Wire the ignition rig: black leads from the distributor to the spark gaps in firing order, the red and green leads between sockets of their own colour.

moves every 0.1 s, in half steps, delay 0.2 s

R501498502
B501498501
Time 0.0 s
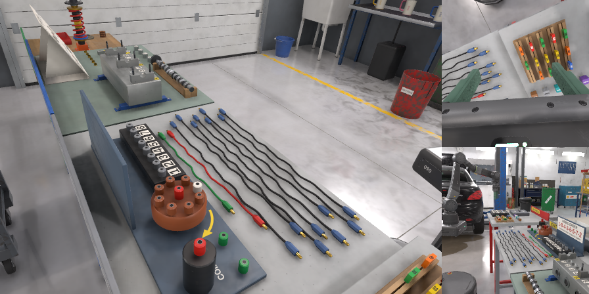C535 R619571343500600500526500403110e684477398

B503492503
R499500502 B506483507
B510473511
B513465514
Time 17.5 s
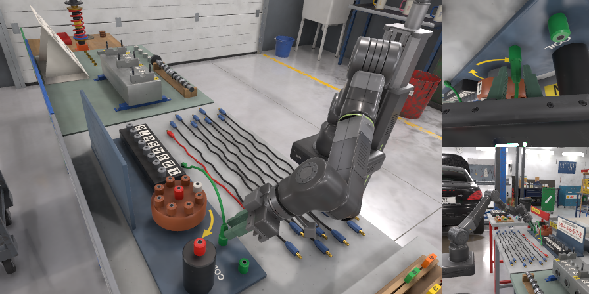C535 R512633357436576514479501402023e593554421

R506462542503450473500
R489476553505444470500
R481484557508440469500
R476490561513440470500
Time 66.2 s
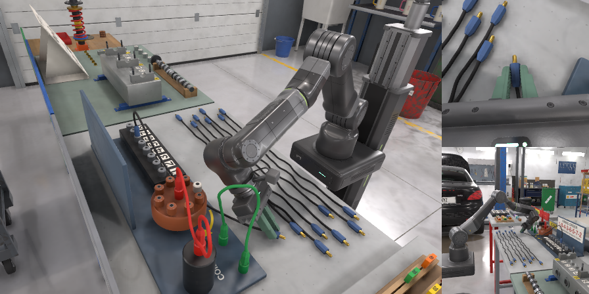C535 R541644365557578474459499409014e571554434

R476422522508448542500
R473420523505448544500
R471420522500448543500
R466422518496446543500
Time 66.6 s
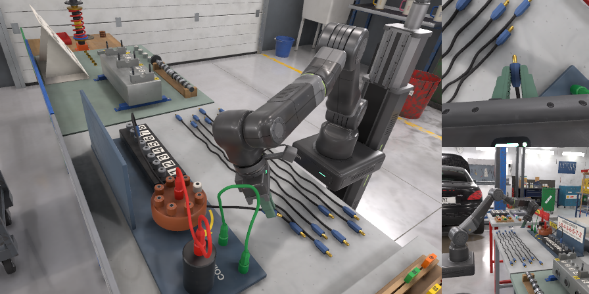C535 R536629369540592495490499400014e579550434

R457424517491446542500
R450428517487448542500
R446430517484448539500
R441436516480448537500
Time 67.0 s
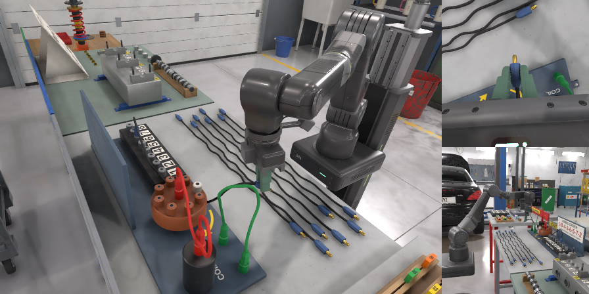C535 R529612372509600502530499405014e587542438

R435440515474448536500
R431446514471446533500
R429448513470446531500
R428454510466448526500
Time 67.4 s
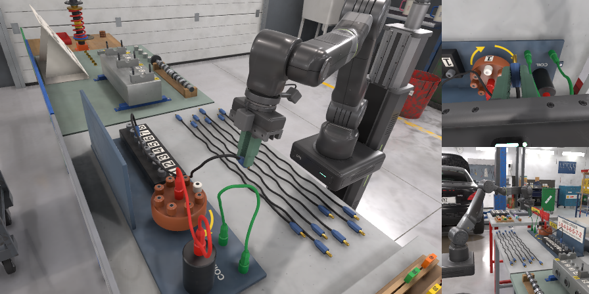C535 R516599375484598486564499423014e591534449

R427458509463448523500
R426462511461448520500
R426466511460448517500
R422472509462450513500
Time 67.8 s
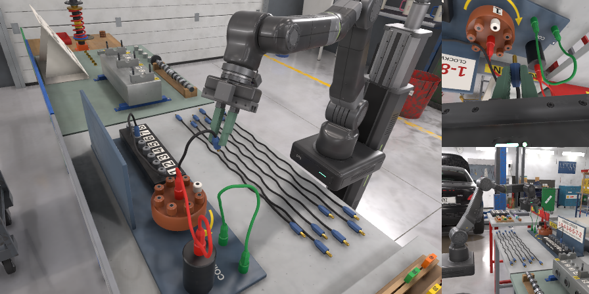C535 R501589377477586455589499454014e589530459

R418484504467456510500
R420512490476470503500
R430546475486484503500
R454580460493492503500
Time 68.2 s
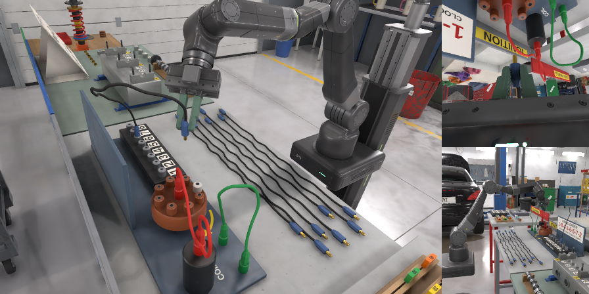C535 R483584379491569428599501488014e573536462

R478600454497498501500
R494598462
R501584477
R502556489
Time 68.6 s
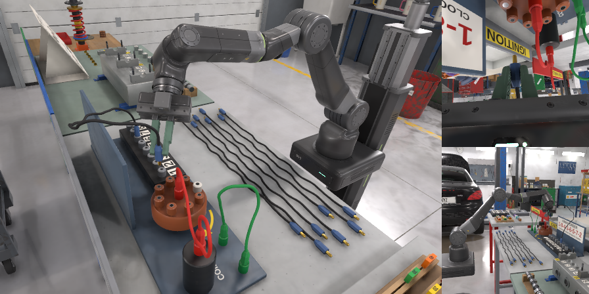C535 R472599371496564423600501496014e559549455

R502532497
R502512501
hold
hold
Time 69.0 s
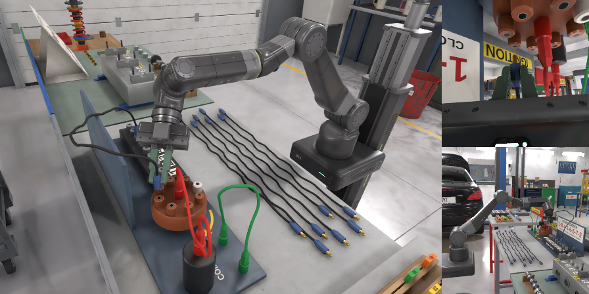C535 R472613368496564423600501495014e557553453

hold
R503504499
R504512501499500502500
R504514501
R502510501
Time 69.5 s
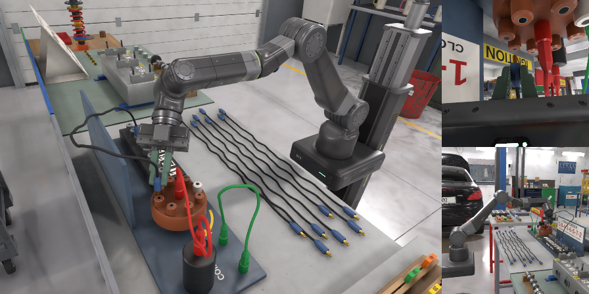C535 R472614368496564423600501495014e557553452

R502512501
R502516501
R502518501
R502526501503500499500
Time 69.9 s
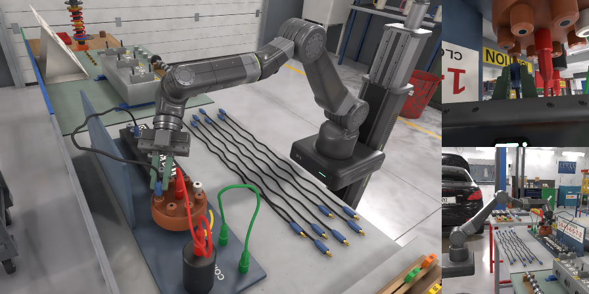C535 R472617368496563423600501495014e557553452

R502534501
R503538499506500499500
R501544498508500498500
R501550498
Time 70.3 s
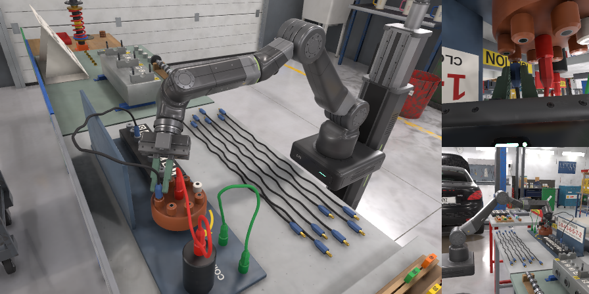C535 R472618368495562422600502495014e556554452

hold
hold
R501532498
R502520501505500496500
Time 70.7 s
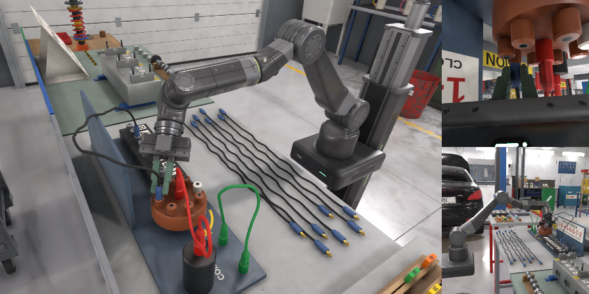C535 R472620368495562422600503495014e556554452

R502506501
R502496501504500498500
R502494501
R502494501499500502500
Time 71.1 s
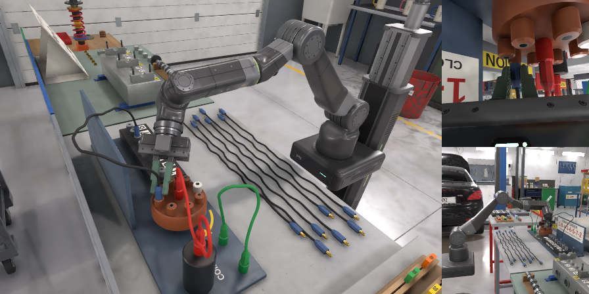C535 R472620368495563423600501495014e556554452

hold
hold
R502494501500500500510
R502494501500500500509
hold
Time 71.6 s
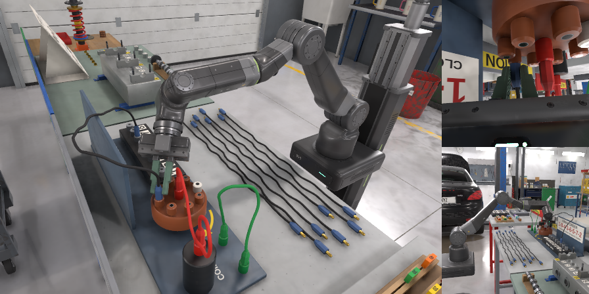C535 R472620368496563423600501495014e556554452

hold
hold
hold
R502500504
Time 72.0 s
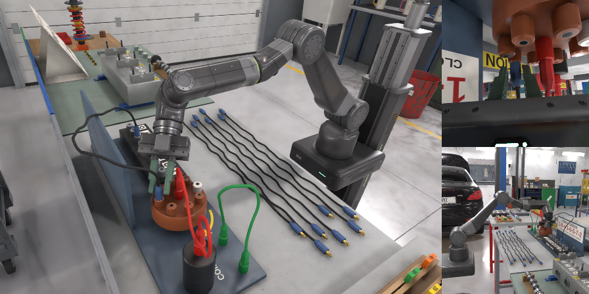C535 R472619367496564423600501495023e556554452

R503492514
R502480526500502500500
R502464544507510500500
R502454562514520497500
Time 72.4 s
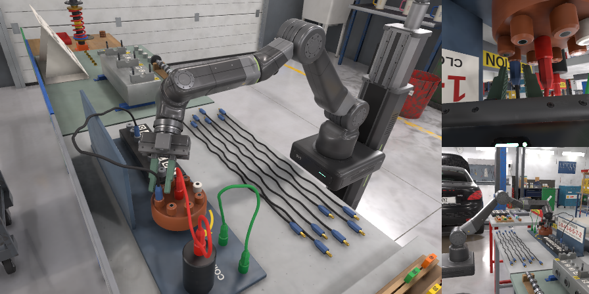C535 R472618369496563423600501495023e557553453

R505452568522532495500
R506462567530544494500
R519472558535550490500
R531482554536554485500
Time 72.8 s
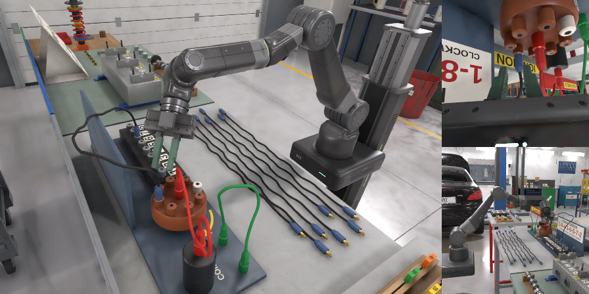C535 R472610380486570430598500481023e564544458

R544492546534556482500
R557502538533556479500
R563512527531554475500
R567518522528554473500
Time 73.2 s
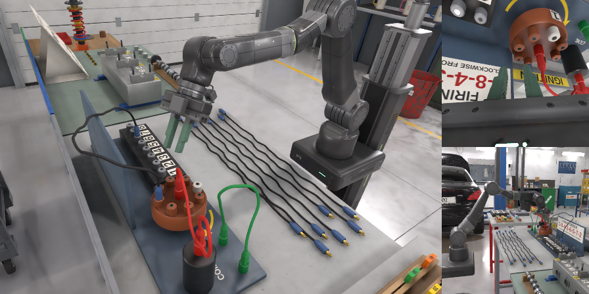C535 R478606392473587458584500446023e575536458

R568524516525554469500
R572526511522554467500
R573526505519554464500
R573526502514554464500
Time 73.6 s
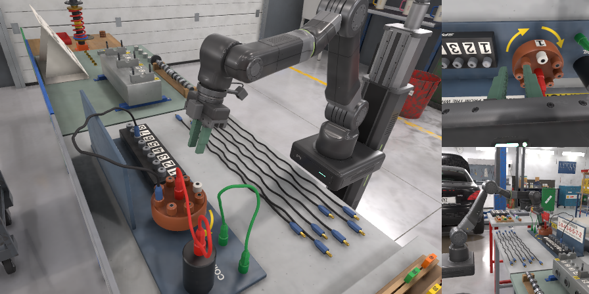C535 R492609397481597487556500417023e580536454

R572526500510554463500
R572526497507554461500
R571526494502554461500
R570526491498554460500
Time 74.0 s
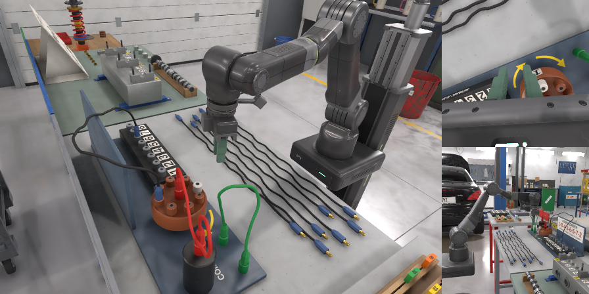C535 R507615397504600501519500402023e579539449

R570524491495554461500
R568522488489554462500
R568522485485554464500
R564522483483554465500
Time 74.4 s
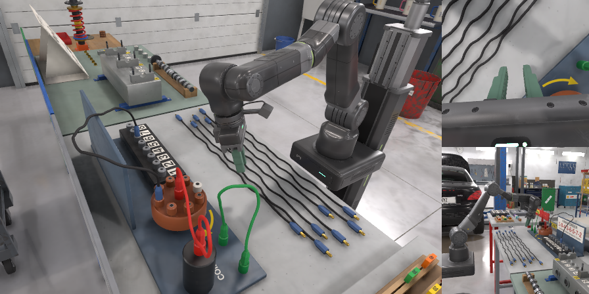C535 R522621395532595493478500402023e578539450

R563524481479554467500
R559524479477552470500
R554526473476550475500
R547528469477544477500
